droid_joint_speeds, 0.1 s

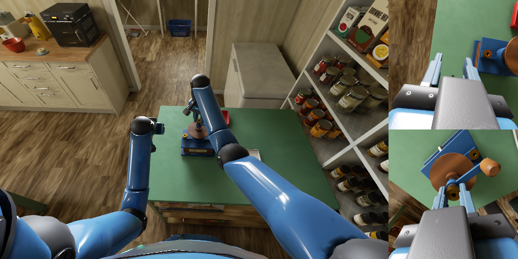R joints -22 49 59 0 -108 48, 649 12 241, 0 -1 -100, -44 -90 0, 26. L joints 0 10 115 0 -90 0, 591 216 225, 57 1 -82, 0 -100 -1, 44. Torso joints 845. Base. Camera 107 4 864, 61 4 -79, 6 -100 0

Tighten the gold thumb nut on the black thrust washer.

[0.01, 0.02, -0.04, 0.00, 0.01, 2.01, 0.83, -0.01, 0.01, -0.02, -0.01, 0.00, 0.01, 0.54, 0.000, 0.000, 0.000, 0.00]
